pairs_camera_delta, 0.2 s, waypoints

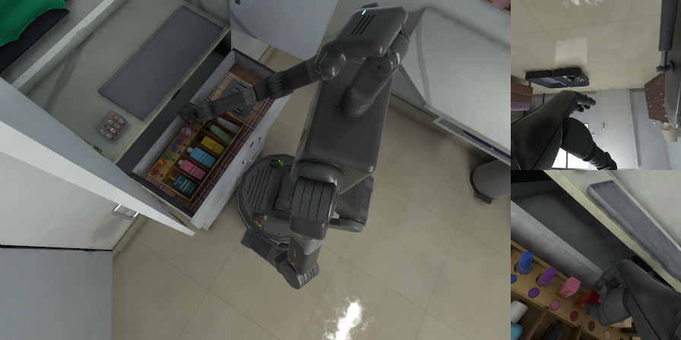R -305 -221 1288, -7 28 96, -85 -52 9, 8, tips 18 30 124, 17 60 126, 7 45 63, -10 43 56, -22 42 50. L 193 351 1164, 96 -1 -28, -19 -77 -61, 96, tips 15 12 123, 21 -106 124, 4 -106 125, -13 -107 122, -28 -104 102. Base. Camera 1815, 7 -29 -95

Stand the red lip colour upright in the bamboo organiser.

R: position x=+0 y=+0 z=+1 rotation rx=-0.6 ry=-0.4 rz=+0.2 grip=+4 thumb thumb_x=+0 thumb_y=-3 thumb_z=+0 index index_x=+0 index_y=+3 index_z=+0 middle middle_x=+0 middle_y=+0 middle_z=+0 ring ring_x=+0 ring_y=+0 ring_z=+0 little little_x=+1 little_y=+0 little_z=+0 | L: position x=+0 y=-1 z=+0 rotation rx=+0.0 ry=-0.4 rz=+0.2 | base forward=+0 left=+0 turn_left=+0.0
